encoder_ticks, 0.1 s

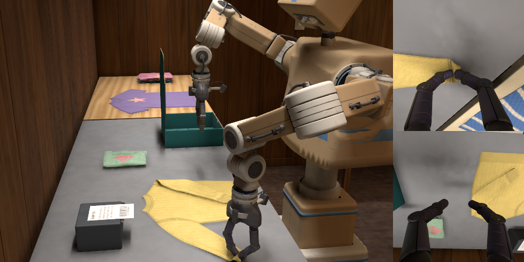R joints 124 26 -112 114 -71 23 86, 360 -199 181, 0 0 -100, 0 100 0, 39, tips 0 -28 146, 0 27 146. L joints 103 46 -125 116 -62 -5 105, 331 320 14, 0 0 -100, -63 77 0, 0, tips 0 0 144, 0 -16 144. Torso joints 459. Base. Camera 560 1200 628, -13 -94 -32, -99 13 0
3461,2340,769,3343,1239,2311,3029,39,0,-28,146,0,27,146,3215,2576,622,3369,1346,1989,3246,0,0,0,144,0,-16,144,459,0,0,2048

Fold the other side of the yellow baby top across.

3462,2340,769,3344,1239,2312,3030,39,0,-29,146,0,28,146,3229,2570,629,3379,1327,2003,3258,0,0,-23,129,0,20,124,459,0,0,2048
